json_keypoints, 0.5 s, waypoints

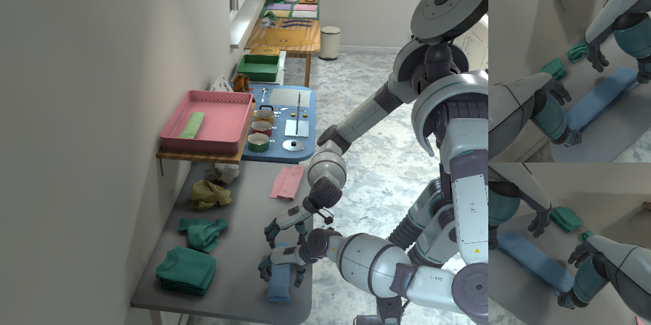R 482 185 810, 5 -1 -100, 99 15 4, 77, tips 21 9 153, 30 107 155, 6 107 154. L 482 347 807, 4 1 -100, -98 20 -4, 77, tips 21 -9 154, 30 -106 155, 6 -107 154. Base. Camera 456 1285 1892, 13 -82 -56, -99 -15 -1
{"right": {"points": [476.6, 186.8, 929.7, 434.1, 178.1, 807.7, 530.2, 192.8, 812.0], "thumb": [20.9, 9.5, 153.2], "index": [30.0, 107.1, 154.9], "middle": [5.8, 107.2, 154.5]}, "left": {"points": [477.2, 345.7, 926.5, 434.6, 356.8, 804.7, 530.1, 337.5, 808.5], "thumb": [21.0, -9.0, 153.6], "index": [30.0, -106.5, 154.9], "middle": [5.5, -107.1, 154.3]}, "base": [0.0, 0.0, 0.000]}

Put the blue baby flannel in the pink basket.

{"right": {"points": [480.0, 186.7, 930.6, 436.1, 178.2, 808.6, 534.4, 193.3, 812.8], "thumb": [21.0, 7.5, 153.2], "index": [30.0, 107.6, 154.8], "middle": [5.8, 108.2, 154.5]}, "left": {"points": [481.2, 346.3, 927.7, 437.2, 357.7, 805.8, 535.9, 337.8, 809.9], "thumb": [21.1, -7.0, 153.6], "index": [30.0, -109.5, 154.9], "middle": [5.5, -109.2, 154.3]}, "base": [0.3, 0.2, 0.000]}
